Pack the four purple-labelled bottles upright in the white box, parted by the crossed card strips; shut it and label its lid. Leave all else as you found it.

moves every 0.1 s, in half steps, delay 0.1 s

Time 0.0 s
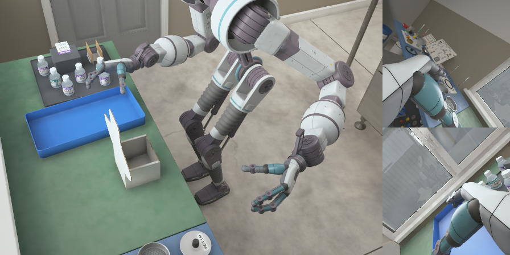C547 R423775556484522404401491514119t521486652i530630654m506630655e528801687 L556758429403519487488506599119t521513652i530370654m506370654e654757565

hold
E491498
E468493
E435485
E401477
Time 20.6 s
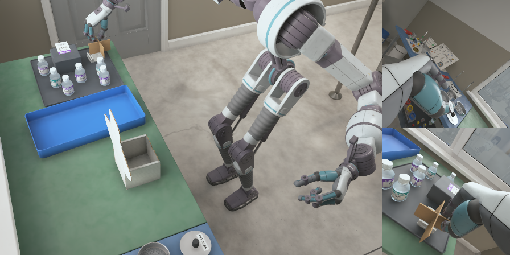C547 R394785655491599495416490447000t522548652i530566654m506567654e483672743 L593756425402519497499510599020t522470653i523414655m509446593e691763559

R504406495 L450490491488536498500
R506408487 L452490493487534500500
R511428470 L452490493483532501500
R520452448 L452490493480532502500e466524427
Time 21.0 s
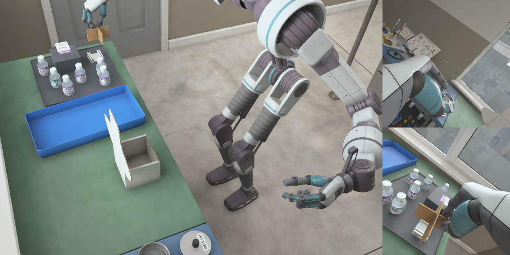C547 R396766653491599495416490447000t522548652i530566654m506567654e487654740 L583754424404520521525520595020t522470653i523414655m509446593e683772543

R531476426 L454490492480530502500
R536492411 L456490495479530502500
R540500404 L456492495479530502500
R538500403 L456490493480530502500
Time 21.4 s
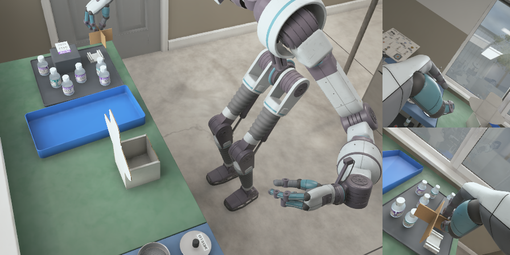C547 R403761636491600495416490447000t522548652i530566654m506567654e485659741 L573752424411523539545535582020t522470653i523414655m509446593e675778527

R536500411 L460492494480526502500
R534502418498502499500 L466492496480522504500
R534502425 L469492499480520504500
R532500424e464656468 L469492499480518504500
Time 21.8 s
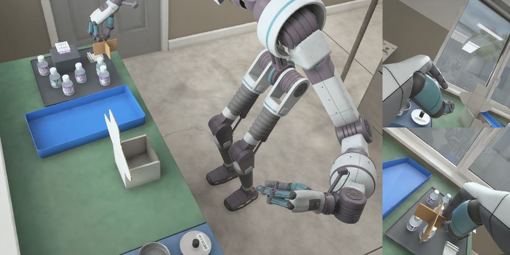C547 R410762617492600495415490448000t522548652i530566654m506567654e477685741 L565751423419527552558548566020t522470653i523414655m509446593e667780513

R533500420e460654448 L465492498480520504500
R536500411e454650431 L464492495477522506500
R538502405e451642414 L462492495477522506500
R538502403e450630397 L460492494475524505500
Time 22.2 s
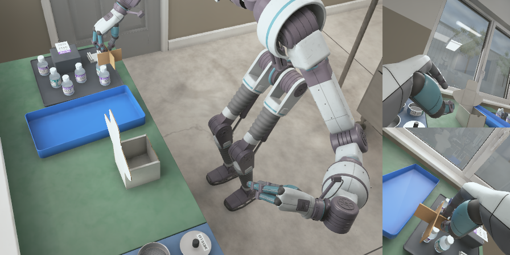C547 R418762599492599494415490448000t522548652i530566654m506567654e468719731 L558749423426533559565560547020t522470653i523414655m509446593e659780501

R541500402e451612387 L459490496475524507500
R543500400e453596381 L461492498472524508500
R541500400e457582376 L461492498472522508500
R541500400e462568373 L461490496472522508500
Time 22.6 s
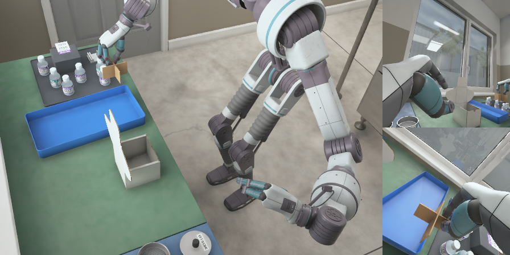C547 R427762577492599494415490448000t522548652i530566654m506567654e458744707 L549748423435542564567571522020t522470653i523414655m509446593e650778488

R541502402e469558371 L461490498474522509500
R543502402e473550372 L461490498474522511500
R543502402499502502500e476540373 L461492498472522510500
R541500402e483532373 L459490498472520510500
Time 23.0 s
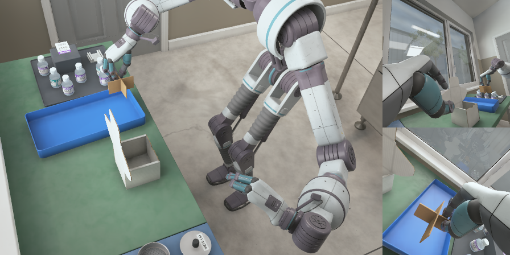C547 R436762556492599495415490448000t522548652i530566654m506567654e450757680 L541746423443550565563578496020t522470653i523414655m509446593e640775476

R541500402500500500500e490524376 L461490498472520510500
R541500402e495520379 L460490500472520510500
R543500402e499514382 L460490500474520511500
R541502402e504510386 L460492500474520511500
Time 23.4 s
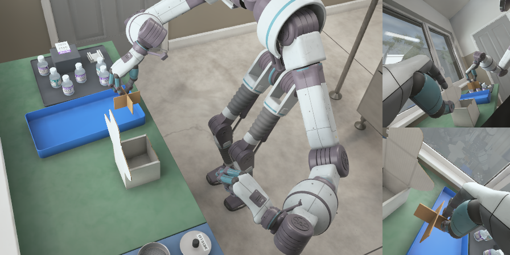C547 R444762534491599495414490449000t522548652i530566654m506567654e447763652 L532745423448559562554579470020t522470653i523414655m509446593e630771466

R539502401e510506388 L460490500471520512500
R538500399e513502391 L458488500471520512500
R535504400e515500396 L456490499473520513500e462464461
R533502399e519496399 L456490499473522513500e475454459
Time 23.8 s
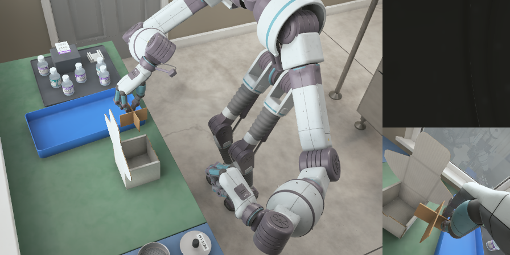C547 R453763512491600495414490449000t522548652i530566654m506567654e449765628 L523743422452567556540574446020t522470653i523414655m509446593e619766458

R533504399497502501500e512480405 L458490500473520513500e479450460
R531502407t502510497i499492497m501495498e491454420 L458490502472520515500e478450462
R524502422e478438437 L458490502472520515500e475452465
R515504444e486454456 L454490500473520513500e472454468
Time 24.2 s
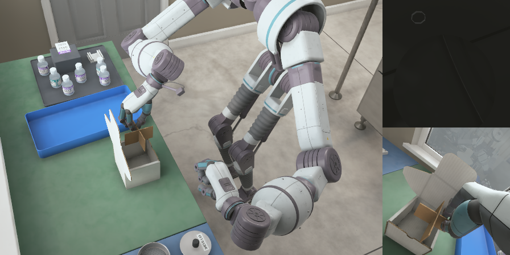C547 R459764491490599495414489450000t522548652i530566654m506566653e450759607 L514741422453573550522564427020t522470653i523414655m509446593e613755449

R509502465e498480472 L451488502472520515500e468454469
R503500484499500497500 L453488502474520515500e467456473
L453490502474520515500e463460476
L450488499474520515500e459460477
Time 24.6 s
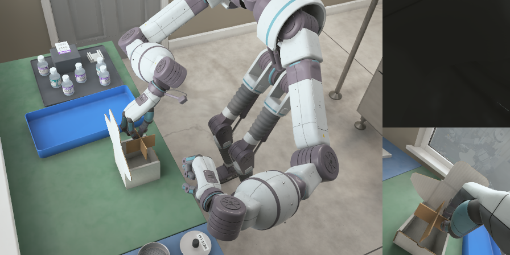C547 R461764484491599495414490450000t522548652i530566654m507566653e449753599 L504739422452577543503550414020t522470653i523414655m509446593e606746443

L448490499474520515500e458460479
L446488500474520515500e458456481
L446488500474520517500e460450479
L443488501476522518500e460450481
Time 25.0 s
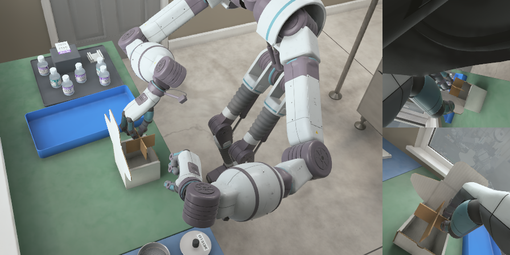C547 R461764484491599495414490450000t522548652i530566654m507566653e449753599 L492737422450578536483532407020t522470653i523414655m509446593e596736438

L440488498478522518500e457450484
R500500500 L442490499480520517500e458454487
L450490499481516515500e465462491
L465494500486512510500e476474495
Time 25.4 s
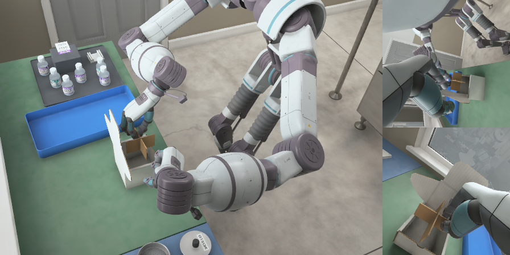C547 R461764484491599495414490450000t522548652i530566654m507566653e449753600 L479735421445577533465514408020t522470653i523414655m509446593e586726435

L479494500491506508500e487482496
L490500499495502503500e494492498
Le498494499
L500500500500500500500
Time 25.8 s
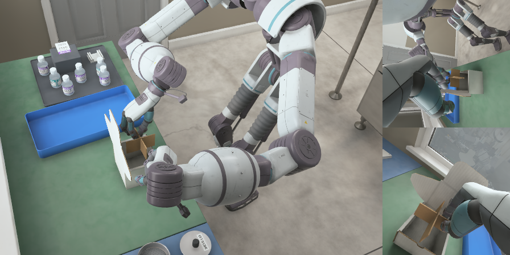C547 R461764484491599495414490450000t522548652i530566654m507566653e449753600 L475734421443577531460507409020t522470653i523414655m509446593e582722434

hold
hold
R491506503501502498500
R479514506501504496500
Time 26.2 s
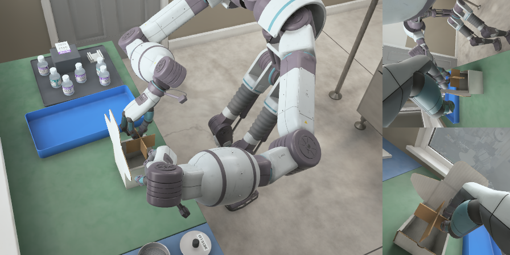C547 R461764484492600495414490450000t522548652i530566654m507566653e449753600 L475734421443576531460507409020t522470653i523414655m509446593e582721434

R477522506501504496500
R480524504501504496500
R489528503
R496532501
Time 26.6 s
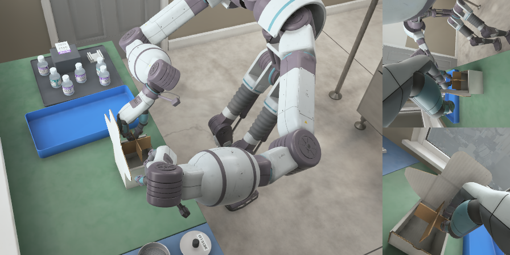C547 R457769485494600496412493453000t522548652i530566654m507566653e449755602 L475734421443576531460507409020t522470653i523414655m509446593e582721434

R500544500
R500552500
R500558500e507522517
R500558500e507520517
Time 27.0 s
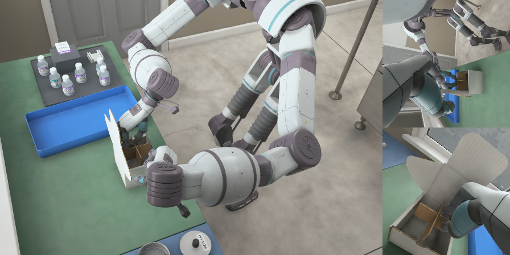C547 R456779485494600496412493453000t522548652i530566654m507566653e451759605 L475734421443576531460507409020t522470653i523414655m509446593e582721434

R500556500e510520516
R500554500e510520516
R500544500e509518511
R500530500t501509497i500494498m500496498e506512508
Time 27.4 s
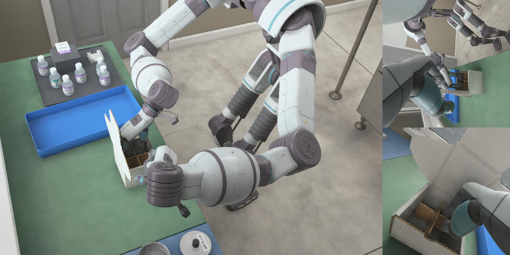C547 R456792485494600496412493453000t522548652i530566654m507566653e453764608 L475734421443576531460507409020t522470653i523414655m509446593e582721434

R500516500t501504499i500498499m500498499
R500510500t500499500i500500499m500501500
R500504500i500501500
Rt500499500m500501500
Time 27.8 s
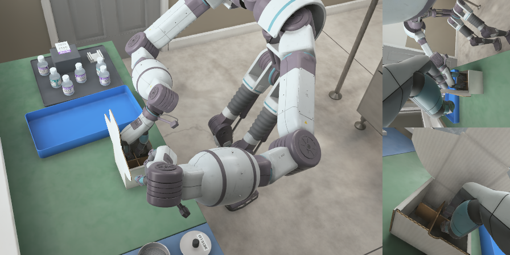C547 R456795485494600496412493453000t522546653i530567654m506567654e454765609 L475734421443576531460507409020t522470653i523414655m509446593e582722434

Ri500501500m500501500
Rt500498500i500502500m500502500
Rt500495500i500504500m500504500
Rt500496500i500504500m500505500
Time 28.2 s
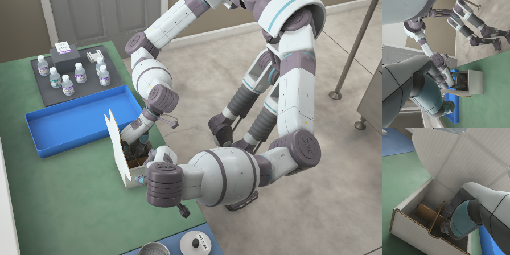C547 R456795485494600496412493453004t522545653i530569654m506569654e454765609 L475734421443576531460507409020t522470653i523414655m509446593e582722434

Ri500504500m500505500
R500498500i500503500
R500494500m500502501
R500474500
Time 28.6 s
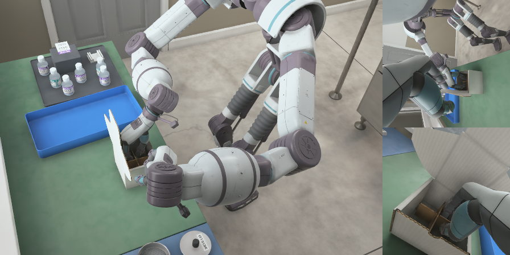C547 R456795485494600496412493453012t522542653i530574654m506574654e454765609 L475734421443576531460507409020t522470653i523414655m509446593e582722434

R502452501
R505426504e484472483
R506410508e481464481
R499416523501498498500t500499501m499500500e478468497
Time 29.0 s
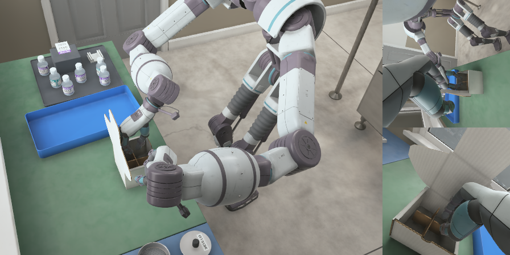C547 R457782486494600496412493453013t522542653i530574654m506575655e452762607 L475734421443576531460507409020t522470653i523414655m509446593e582722434

R491436541501496498500e474478523
R477464566503492499500i500501501e471488560
R468480584503488499500e470492589
R463490593501486498500e471494606
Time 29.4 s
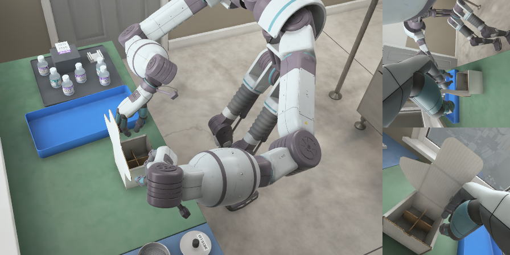C547 R454770497495600496414494449014t522541653i530575655m505575655e447757612 L475734421443576531460507409020t522470653i523414655m509446593e582722434

R462494595501486498500e476492612
R462494595503488499500e480488613
R461492593503488499500e487484611 L500500500
R466494582503488499500e492484600
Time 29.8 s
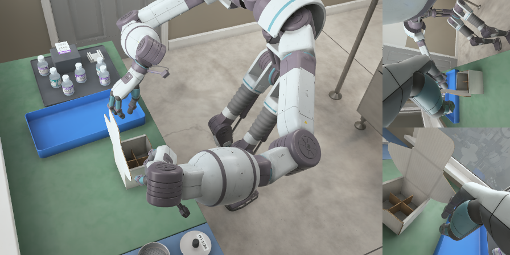C547 R446768518496600496420494441014t522541654i530575655m505575655e441755637 L475733421443576531460507409020t522470653i523414655m509446593e582722434

R472494569503490499500e495482584
R481498547e496486560
R487498527500498500500
R495500511500498500500
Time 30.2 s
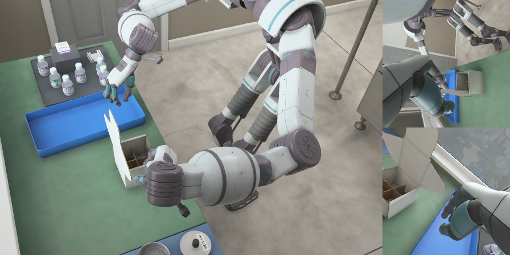C547 R441767531496600496424495436014t522541654i530575655m505575655e440752655 L475734422443576531460507409020t522470653i523414655m509446593e582722434

hold
R500500500
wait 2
Rt499494501i499508502m501497497
Rt499478503i497526503m501484482
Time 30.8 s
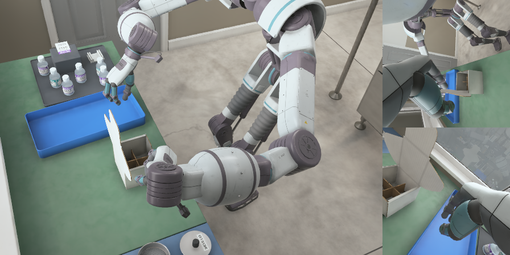C547 R441767532496600496424495435014t522541654i530575655m505575655e440751657 L475734421443576531460507409020t522470653i523414655m509446593e582722434

Rt500461501i495541500m502479460
Rt501457498i493541496m502487451
Rt501467496i495528495m501498462
Rm501501480
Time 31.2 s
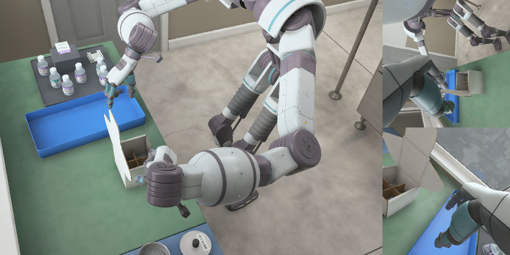C547 R441767532496600497424495435061t521504656i525617656m508553613e440751657 L475734421443576531460507409020t522470653i523414655m509446593e582722434

Rt500494498
hold
hold
hold
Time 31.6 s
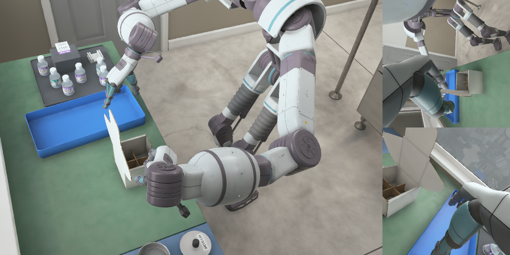C547 R441767532496600497424495435084t522487652i522628653m509554593e440751657 L475734421443576531460507409020t522470653i523414655m509446593e582722434

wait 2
R489500507500498500500t499507502i499498501
R478500516500496500500t499511501i499494501
R459502531501492498500t500513501i500491501
R442502545501486498500t500512500i500491500
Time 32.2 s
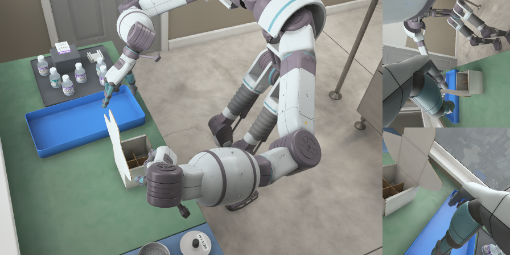C547 R438767533496600497425495434076t521493653i521624654m509554593e440750660 L475734421443576531460507409020t522470653i523414655m509446593e582722434

R423502558503484499500t500511500i500491500
R415502564503482499500t500510500i500490500e504458589
R413502565501480498500t500511500i500490500e508456588
R412502567501482498500t500511500i500490500e511458581
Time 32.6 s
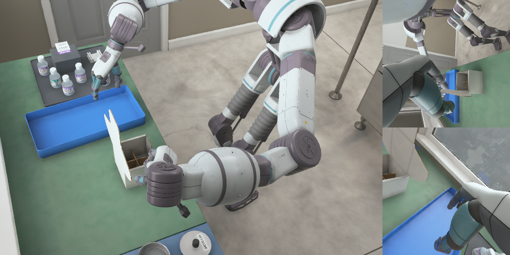C547 R423768545498600498433497426055t521508653i522611655m509554593e441744676 L475734421443576531460507409020t522470653i523414655m509446593e582722434

R412502567501482498500t500510500i500490500
R413502565500482500500t500509500i500489500
R411502565500482500500t500509500i500489500
R413504565501480498500t500499500i500498500
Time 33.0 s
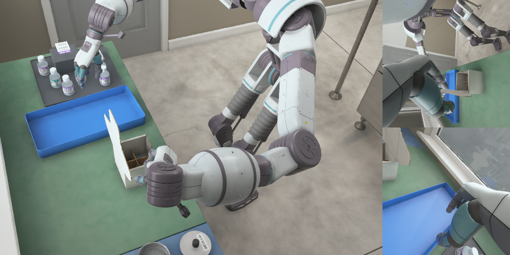C547 R404768559499600499445498417036t521520653i522598655m509554593e443735691 L475734421443576531460507409020t522470653i523414655m509446593e582722434

R412504567501480498500t500505499i500494499m500500498
R413508565502482501500t500500499i500497500m499500500
R422512557502484501500t500499500i500499500m500500501
R435512549502486501500t501504500i501495500m500500499
